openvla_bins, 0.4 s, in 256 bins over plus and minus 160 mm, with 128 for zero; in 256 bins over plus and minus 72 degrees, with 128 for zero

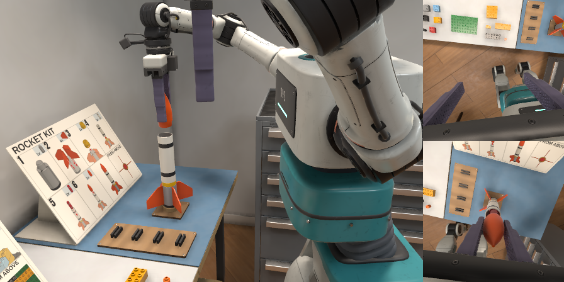R -129 -71 1021, 4 93 36, 15 -36 92, 41. L -10 -90 573, 3 93 36, -1 -36 93, 128. Base. Camera 590, -3 -93 -35

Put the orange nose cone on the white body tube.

126 136 129 128 128 128 56 128 128 128 128 128 128 255 128 128 128
